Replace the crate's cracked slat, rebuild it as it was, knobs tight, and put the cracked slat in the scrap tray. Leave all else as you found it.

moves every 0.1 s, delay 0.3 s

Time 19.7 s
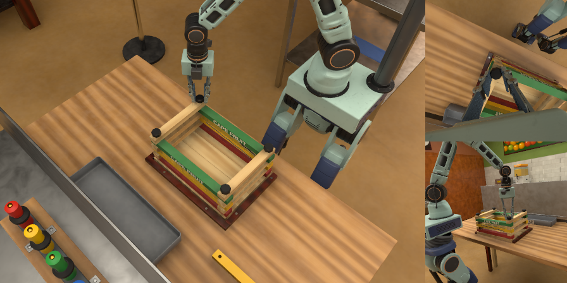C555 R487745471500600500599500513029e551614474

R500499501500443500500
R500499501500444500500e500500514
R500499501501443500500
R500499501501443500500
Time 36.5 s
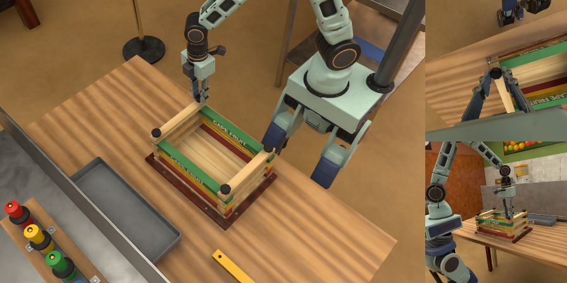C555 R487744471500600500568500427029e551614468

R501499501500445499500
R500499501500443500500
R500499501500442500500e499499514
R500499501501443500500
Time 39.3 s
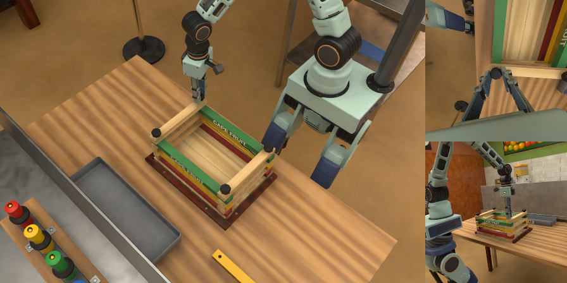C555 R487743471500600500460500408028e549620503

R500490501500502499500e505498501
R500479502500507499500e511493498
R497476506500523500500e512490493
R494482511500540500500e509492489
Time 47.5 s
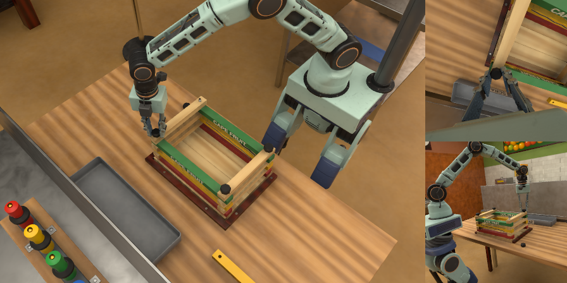C555 R453746434501600500600499505028e528634454

R500499500500446501500
R501499501500445500500
R501499501499445500500
R501499501499446500500
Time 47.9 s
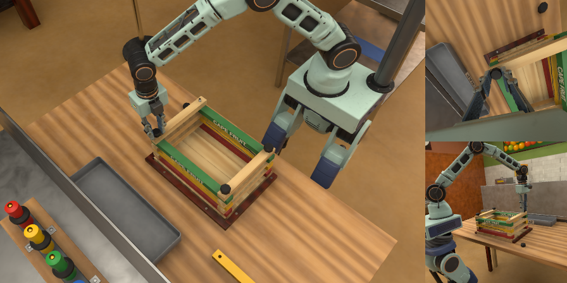C555 R453746434501600500564499577028e526634461

R501499501500445500500
R501499501500445500500
R501499502500445500500e495503519
R501499502500445500500
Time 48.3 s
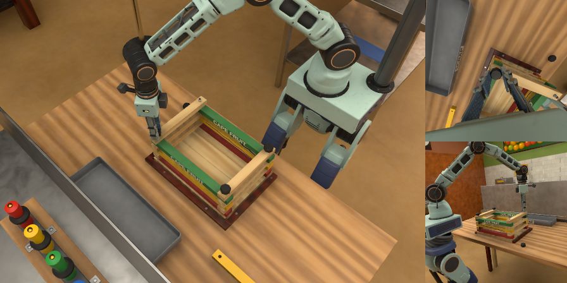C555 R453745434500600500488500599028e524635466

R501499502500445500500
R501499503500446500500
R500499503500445500500
R500499503500445500500
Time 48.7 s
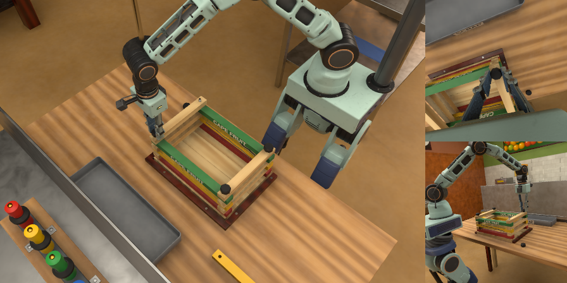C555 R453745434500600500419500558028e522637473

R500499503500445500500
R500499503500445500500e494509517
R500499503500445500500
R499499503500449500513
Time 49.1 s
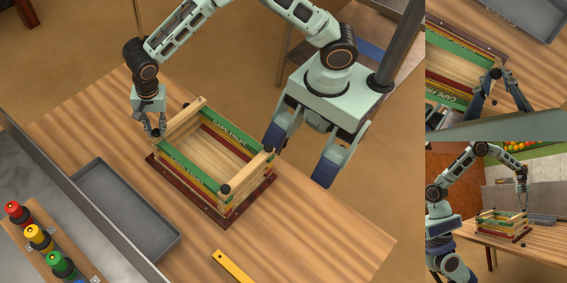C555 R453745434500600500402500481028e520639479

R499499503500467500500
hold
hold
R501501500500504500500
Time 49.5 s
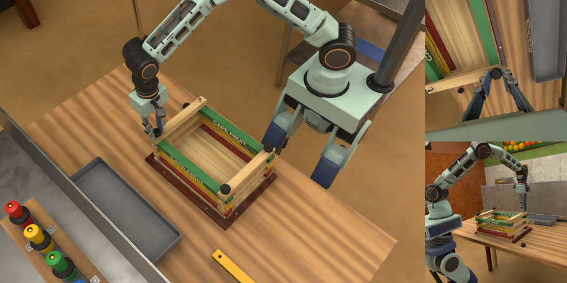C555 R453745435500600500442500418033e518642484

R501501500500524500500
R501500499500545500500
R500500499500555500500e504493487
R500500500500557500500
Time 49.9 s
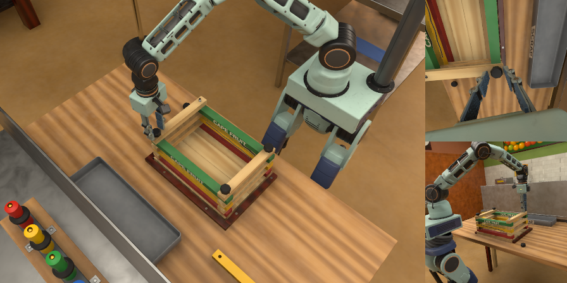C555 R453745435500600500441500420042e519642483

R500500500500557500500
R500500499500557500500
R500500499500557500500
R500499500500557500500
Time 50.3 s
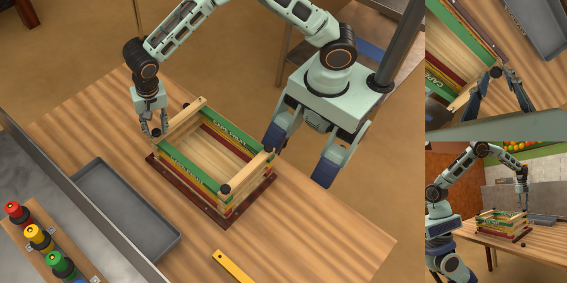C555 R453745435500600500401500488042e521638477

R500499500500557500500e504496488
R500500500499557500500
R500501500499557500500
R500500499500557500500
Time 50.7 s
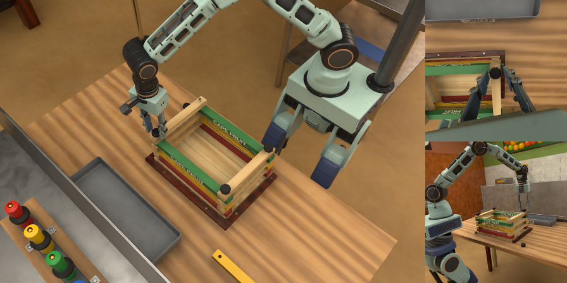C555 R453745435500600500426500567042e523636471

R500499499500557499500
R500500500500558499500
R500500501500558500500
R500500499500558500500
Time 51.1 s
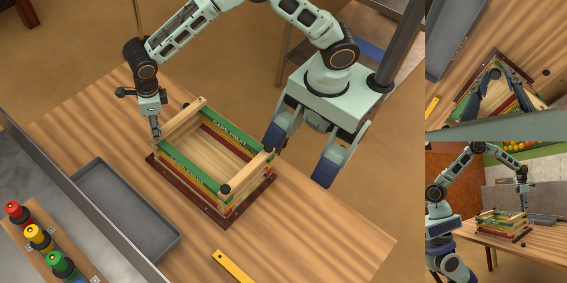C555 R453745435500600500502500600042e525634464

R501500499500557500500e504499488
R501501500500557500500
R500500500500557500500
R500500499500557500500
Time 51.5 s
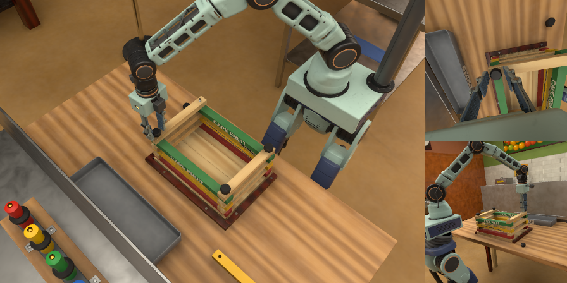C555 R453745435500600500577500564042e527634458

R500500500500557499500
R500500500500553499460
R500500500500533500500
hold
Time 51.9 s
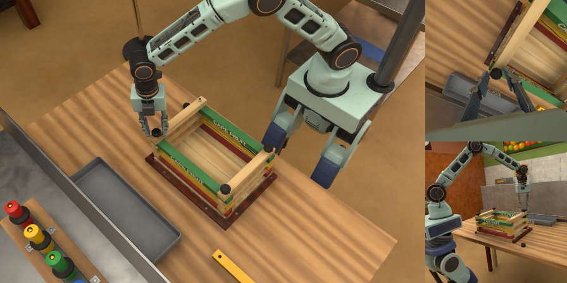C555 R453745435500600500599500483042e529634451

hold
hold
hold
R500500500500496500500
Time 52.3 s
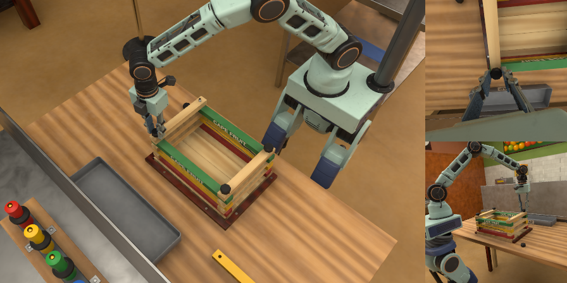C555 R453745435500600499584499446030e530634449

R500500500500476500500
R500500500500455500500
R500500500500445500500e495498517
R500500500500443501500
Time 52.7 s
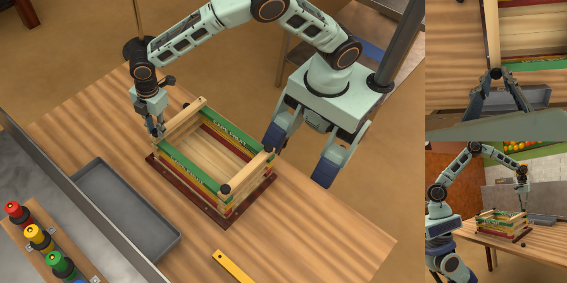C555 R453745435500600500588500452029e529634450

R500500500500443501500
R500500500500443501500
R500500501500443501500
R500500501500442501500
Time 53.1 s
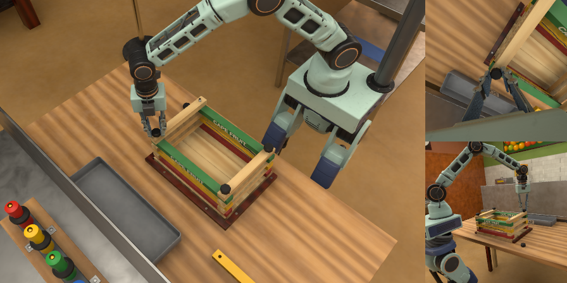C555 R453745435501600500595499530029e527634456

R500500501500442501500e496501518
R500500501500443500500
R500500501500443500500
R500500501500442500500
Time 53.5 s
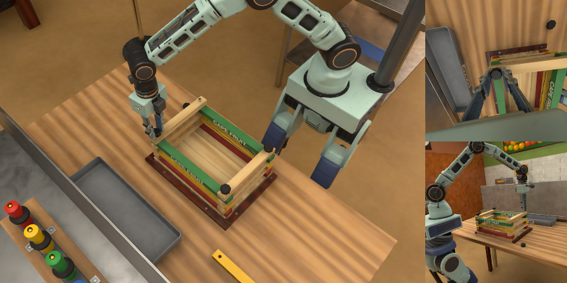C555 R453745434501600500540500592029e525634463

R500500502500443500500
R500500502500443500500
R500500502500443500500e495505518
R500500502500443500500
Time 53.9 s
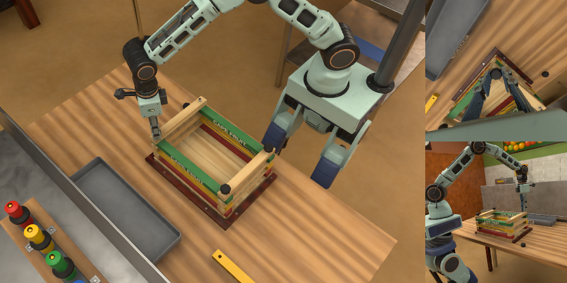C555 R453745434500600500456500590029e523635469

R500500502500443500500
R500500502500443500500
R500500503500442500500
R500500503500443500500e495508517
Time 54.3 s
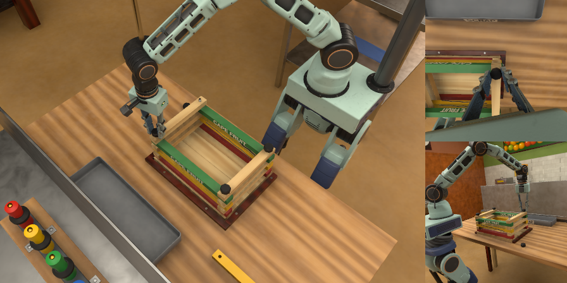C555 R453745434501600500404501526029e521638476

R499500503500443500500
R499500503500447500500
R499500503500467500500
R499500503500488500500
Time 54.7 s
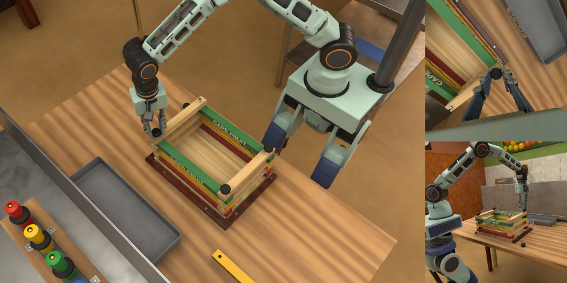C555 R453745434501600500417500444029e519641482

hold
hold
R500500500500500500500
hold
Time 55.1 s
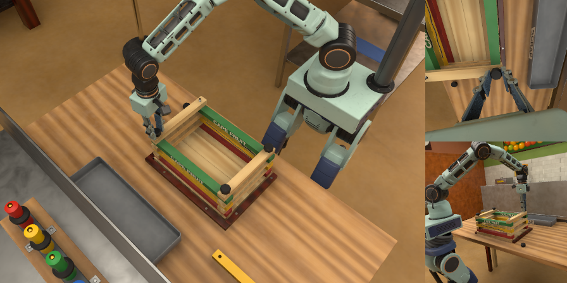C555 R453745434501600500447500415029e518643484

hold
hold
R500500501500501500512
hold
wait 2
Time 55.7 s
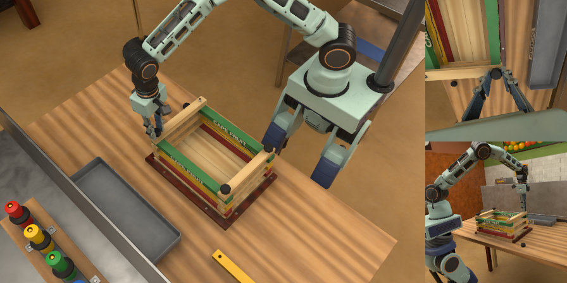C555 R453745434501600500447500415029e518642484

R500500499500501500500
R500500500500520500500
R500500502500543500500
R500499502500554500500
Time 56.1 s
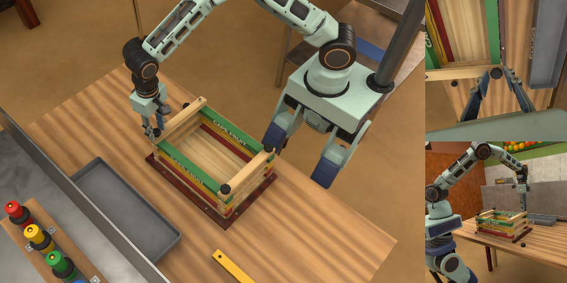C555 R453745434501600500446500416041e518642484

R500500501500556500500
R500500500500558500500
R500500499500557500500e505494487
R500499499500557500500
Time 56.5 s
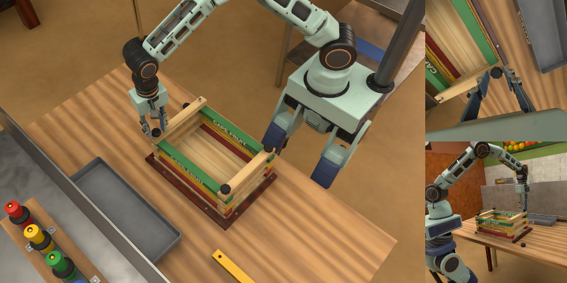C555 R453745435501600500407501463041e521639478

R500500500500557500500
R500500500500557500500
R500500500500557500500
R500500500500557500500
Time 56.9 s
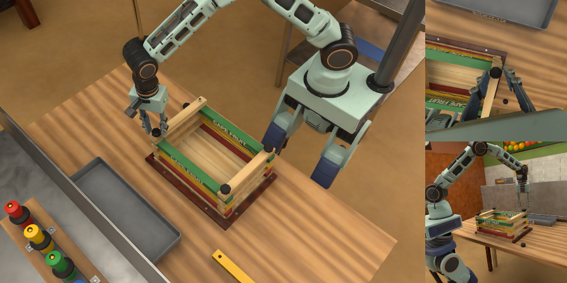C555 R453745435500600500411501546041e523636472

R500500499500557500500e504497488
R500500499500557500500
R500500500500557500500
R500500500500557500500
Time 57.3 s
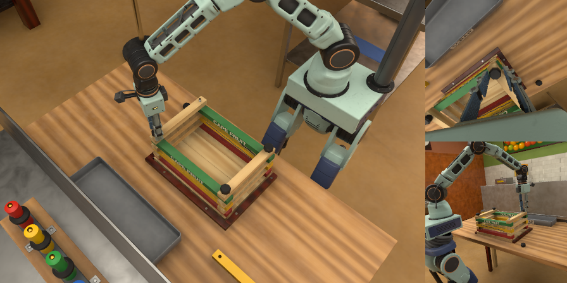C555 R453745435500600500477500597041e525634466

R501500500500557500500
R500500500500557500500
R500500500499557500500
R500500500499557500500
